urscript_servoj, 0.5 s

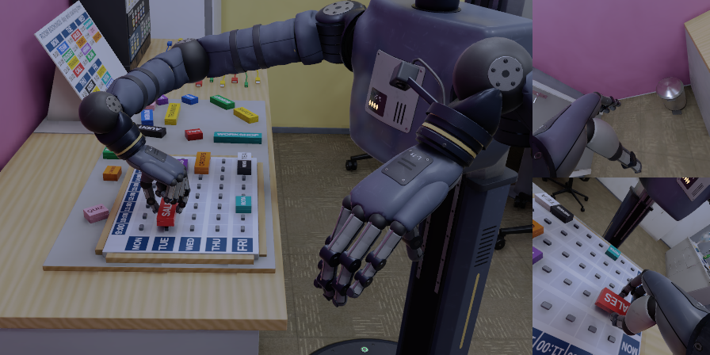R joints 71 39 -77 82 -70 101 73, 470 -192 64, 0 0 -100, -88 47 0, 15, tips 15 26 124, 16 68 125, 7 45 63, -10 42 56, -22 41 51. L joints 79 86 -54 126 81 -82 39, 440 360 276, 0 0 -100, -100 0 0, 96, tips 15 12 123, 21 -106 124, 4 -106 125, -13 -107 122, -28 -104 102. Torso joints 653. Base. Camera 790 743 638, -44 -77 -46, -88 48 3
servoj([1.2371, 0.6855, -1.3412, 1.4398, -1.2180, 1.7656, 1.2732]) # right
rq_move(214) # right
set_thumb([0.015, 0.026, 0.124]) # right
set_index([0.016, 0.068, 0.125]) # right
set_middle([0.007, 0.045, 0.063]) # right
set_ring([-0.010, 0.042, 0.056]) # right
set_little([-0.022, 0.041, 0.051]) # right
servoj([1.3871, 1.5094, -0.9498, 2.1977, 1.4124, -1.4313, 0.6851]) # left
rq_move(0) # left
set_thumb([0.015, 0.012, 0.123]) # left
set_index([0.021, -0.106, 0.124]) # left
set_middle([0.004, -0.106, 0.125]) # left
set_ring([-0.013, -0.107, 0.122]) # left
set_little([-0.028, -0.104, 0.102]) # left
set_torso([0.653])
set_base([0.000, 0.000, 0.0000])

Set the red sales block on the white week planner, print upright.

servoj([1.2093, 0.6744, -1.3537, 1.4138, -1.2414, 1.7411, 1.2456]) # right
rq_move(255) # right
set_thumb([0.016, 0.040, 0.121]) # right
set_index([0.017, 0.055, 0.122]) # right
set_ring([-0.011, 0.042, 0.056]) # right
set_little([-0.021, 0.041, 0.051]) # right
set_base([0.000, 0.000, 0.0003])
